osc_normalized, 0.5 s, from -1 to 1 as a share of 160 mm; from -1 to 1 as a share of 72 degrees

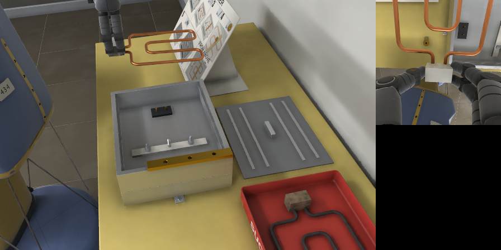R 472 46 1065, -1 0 -100, 26 -96 0, 45, tips 0 -34 176, 15 34 178, -15 34 178. Camera 795 -886 1580, -11 75 -65, 99 10 -5

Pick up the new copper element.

[0.159, -0.115, 0.010, 0.000, -0.002, -0.286, 0.60, 0.000, 0.000, 0.000, 0.000, 0.000, 0.000, 0.000, 0.000, 0.000]
